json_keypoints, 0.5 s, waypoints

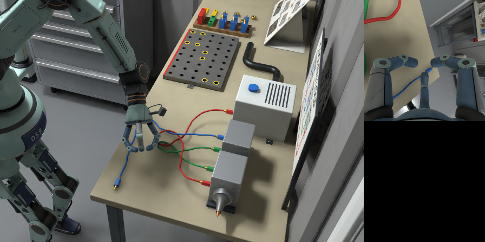R 515 -62 98, 35 -68 -64, -69 -65 31, 30, tips 0 -23 132, 20 11 133, -20 12 132. Base. Camera 839 -857 1053, -18 70 -69, 96 28 4
{"arm": {"points": [472.4, 19.4, 174.9, 531.8, -46.0, 90.0, 497.3, -78.3, 105.3], "thumb": [0.0, -22.9, 132.4], "index": [19.7, 11.2, 132.8], "middle": [-19.6, 11.8, 132.5]}, "base": [0.0, 0.0, 0.000]}

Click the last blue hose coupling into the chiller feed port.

{"arm": {"points": [457.3, -22.1, 144.5, 487.0, -94.2, 49.9, 445.7, -116.0, 66.5], "thumb": [0.0, -23.6, 132.5], "index": [19.8, 11.7, 132.8], "middle": [-19.8, 12.0, 132.6]}}
